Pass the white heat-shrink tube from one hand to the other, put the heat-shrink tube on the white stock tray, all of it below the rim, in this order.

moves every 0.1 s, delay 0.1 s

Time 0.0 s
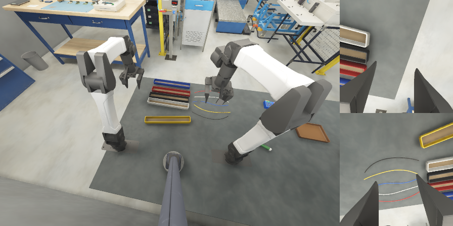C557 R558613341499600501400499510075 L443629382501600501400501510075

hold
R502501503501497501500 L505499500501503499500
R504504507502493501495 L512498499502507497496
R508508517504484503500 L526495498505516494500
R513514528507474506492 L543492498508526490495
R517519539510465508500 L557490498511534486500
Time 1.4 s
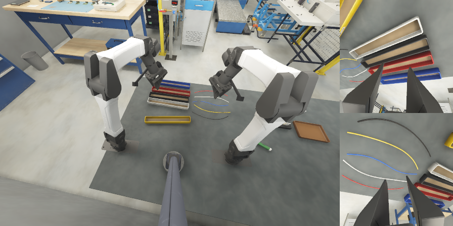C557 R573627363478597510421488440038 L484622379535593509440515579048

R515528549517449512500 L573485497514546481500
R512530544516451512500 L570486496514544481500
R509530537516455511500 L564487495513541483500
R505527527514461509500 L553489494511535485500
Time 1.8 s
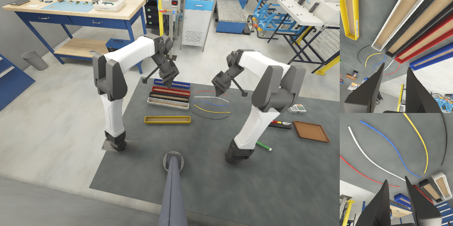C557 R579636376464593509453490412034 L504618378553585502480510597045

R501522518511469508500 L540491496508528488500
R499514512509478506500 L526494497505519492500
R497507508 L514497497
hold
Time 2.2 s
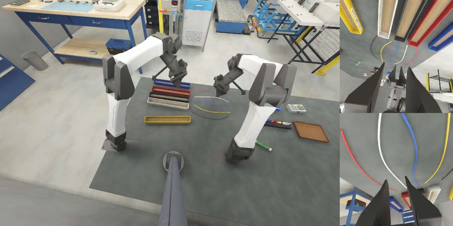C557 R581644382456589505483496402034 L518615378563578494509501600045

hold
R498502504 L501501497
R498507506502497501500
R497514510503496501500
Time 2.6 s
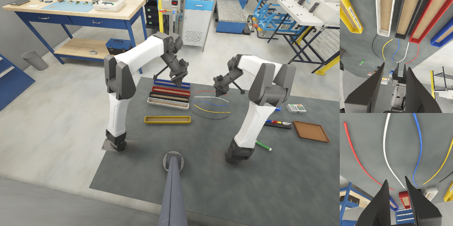C557 R580644383454589505489499401034 L519614377563577492513500599045

R497519513504495501500
R497523514505494501500
R497522512
R497520510505495501500
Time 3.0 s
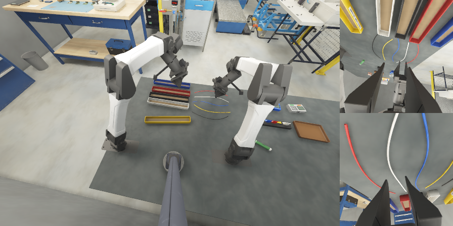C557 R580648384453588504491500400034 L520614377563577492513499599045

R497515509
R497511507504496501500
hold
R498504505
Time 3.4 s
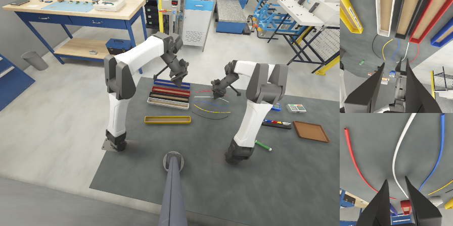C557 R580653386453588504495502400034 L520614377563577492513499599045

hold
hold
R498504505503498501472
hold
hold
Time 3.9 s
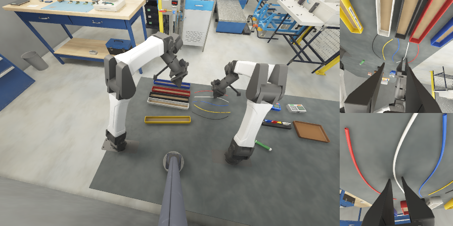C557 R580653386453588504495502400011 L520614377563577492513500599045

hold
R498504506503498500497
hold
R499504505502498500506
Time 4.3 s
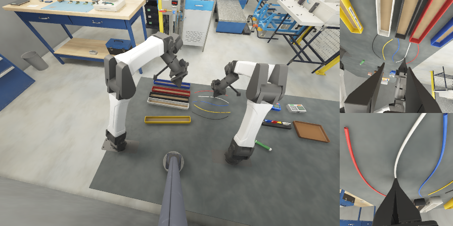C557 R579653386453588504495502400000 L520614377563577492513500599045

hold
R499504505
R500500500500500500500 L500500500500500500500
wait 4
R500496500
R499490500
R497477499500501501500
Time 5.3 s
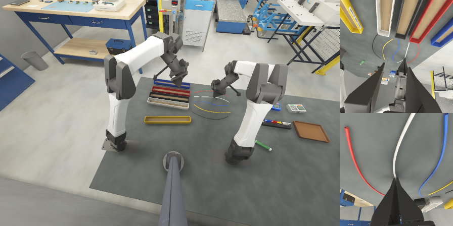C557 R580653386453588504495502400002 L519614377563577492513500599045

R494463497500501502500
R487450494500502503500
R479443489499503504500
R467444483498503505500
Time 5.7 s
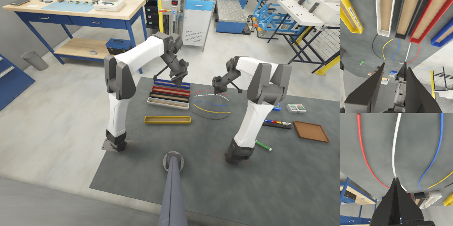C557 R579645388453588507495506400002 L519614377563577492513500599045

R457449477496504506500
R447461473496504506500
R441471471496505506500
R440481473
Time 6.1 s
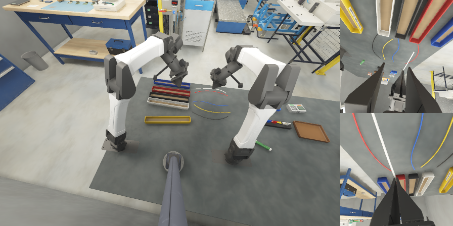C557 R568629384450586509495507400002 L519614377563577492513500599045

R444488479498506505500
R455493488
R467495494500506503500
R480496500
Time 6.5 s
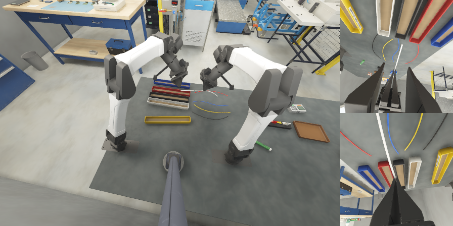C557 R551625375447585507494504400002 L519614377563577492513500599045

hold
R496498503
R499498502501503501500
hold
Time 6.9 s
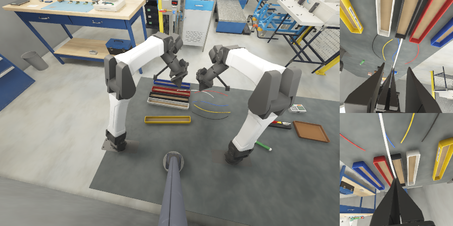C557 R547624375446584508490503401002 L519614377563577492513500599045

hold
hold
hold
hold
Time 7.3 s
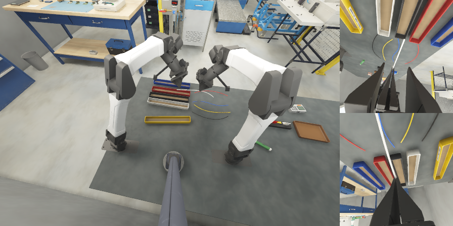C557 R547624375446584509489503401002 L519614377563577492513500599045

hold
hold
hold
hold
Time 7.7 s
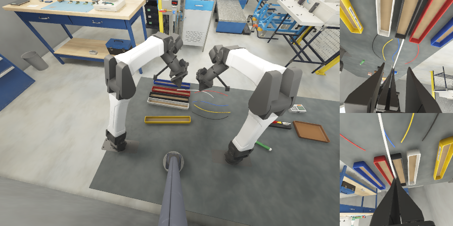C557 R547624375446583509489503401002 L519614377563577492513500599045

hold
hold
hold
hold
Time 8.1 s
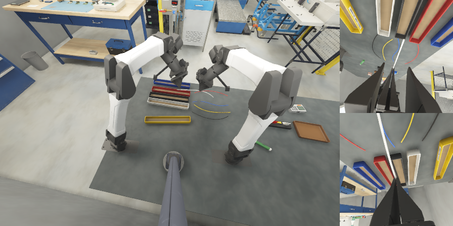C557 R547624375446583509489503401002 L519614377563577492513500599045

L505505500
L511511501500501499500
L519520501501501499500
L526526501501501498500
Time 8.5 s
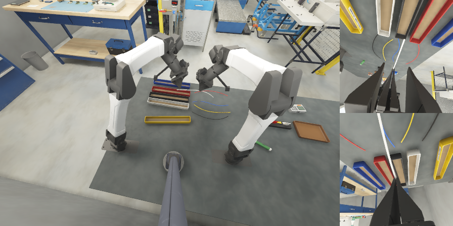C557 R547624375446583509489503401002 L521616377563577491514500599045

L527526501
L525522502503500497500
L520516503
L515511504
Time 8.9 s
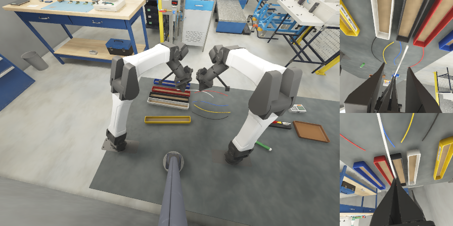C557 R547624375446583509489503401002 L527623375563577489516500599045

hold
hold
hold
L502502503
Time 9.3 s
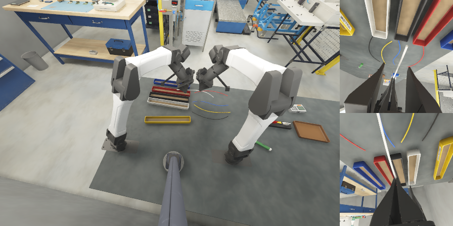C557 R547624375446583509489503401002 L530625376565576491516498599045

L502503503
L503505503
L504506504
L504505504
L504503504
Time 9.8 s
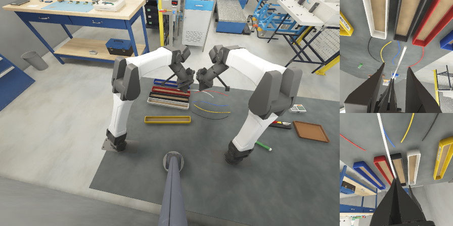C557 R547624375446583509489503401002 L530626376565576491516498599045

hold
hold
hold
L501501502501499500461
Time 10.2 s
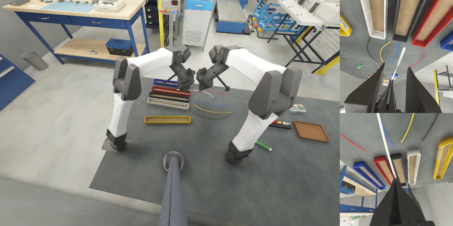C557 R547624375446583509489503401002 L531626376565576491516498599045

hold
hold
hold
hold
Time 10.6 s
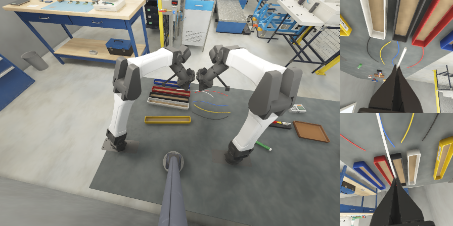C557 R547624375446583509489503401002 L531626376565576491516498599003

hold
R499499501501500500540
R499499501501500500540 L501500502500499500500
R500499502501501500540
R500499502501501500522
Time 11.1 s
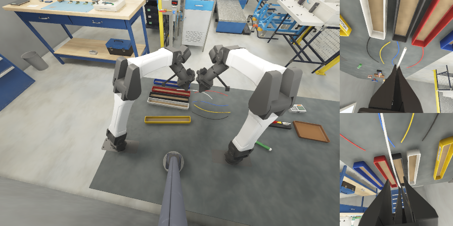C557 R546624375446583509489503401039 L531626376565576491516498599003

hold
L500502501
hold
hold
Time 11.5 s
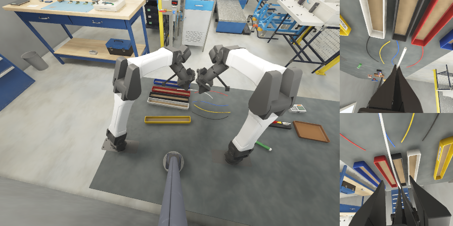C557 R546624375446583509489504401049 L531626377565575491516498599003

hold
R502496501501501500503 L493501500
R505493500501501500509 L485501499
R511487499 L469501496501500500500
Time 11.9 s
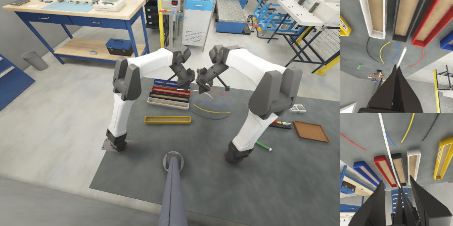C557 R547624375446583509489504401058 L530627377565576491515498599003

R517481497500500500508 L454499495
R526478494 L443500493
R531479491499499500506 L439500492503503498500
R533483487 L439500491
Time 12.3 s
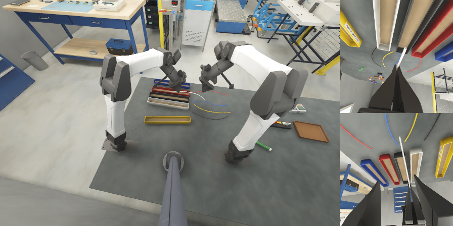C557 R552619376446583512486506401072 L515628375563577492513500599003

R532488487 L440501491504505498500
R526492488 L444501492
R518495490 L449502491
R510496492 L460502492
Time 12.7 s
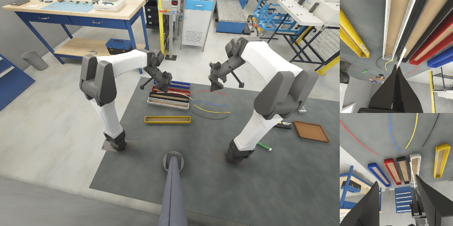C557 R562616374447584512486505401072 L497628373564577494513497599003

L472501492
L485500493
hold
hold
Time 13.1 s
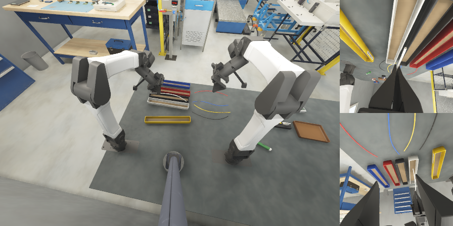C557 R564616373446584510487504401072 L487629372563577494515496599003

hold
hold
hold
L498504498500501500500
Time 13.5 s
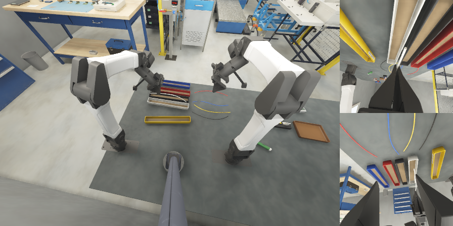C557 R564616373446584510487504401072 L487629371564577493516496599003

L496510498499502501500
L495515499
L495520502499502501500
L496529503
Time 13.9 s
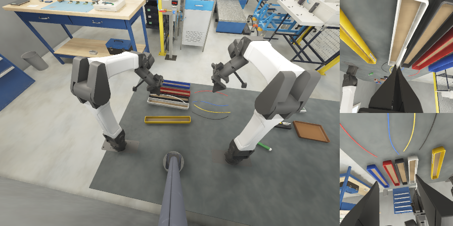C557 R564616373446584510487504401072 L486632370563577491517498599003

L497536504501501501500
L499538504502499504500
L501535506504497508500
L500529510506494510500
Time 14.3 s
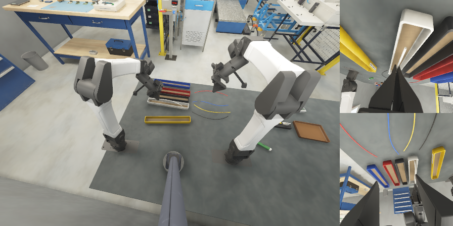C557 R564616373446584510487504401072 L485642369561579488517501598003

L499526511506493511500
L498520510505493509500
L498515509
L498509507503496504500
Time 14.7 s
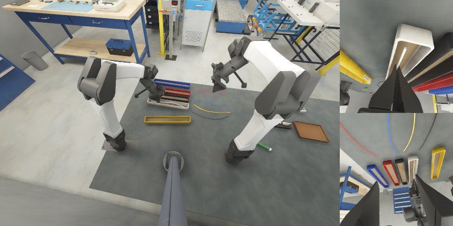C557 R564616373446584510487504401072 L485649370554584493514499599003

hold
L499503504
hold
L500502502500499501507
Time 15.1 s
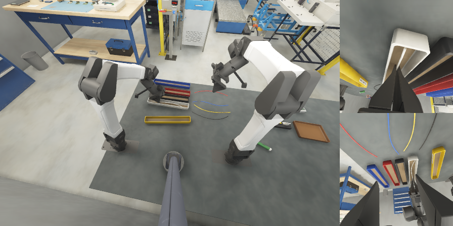C557 R564616373446584510487504401072 L485650371552585496512498599003

hold
hold
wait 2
L500497501
L500491500
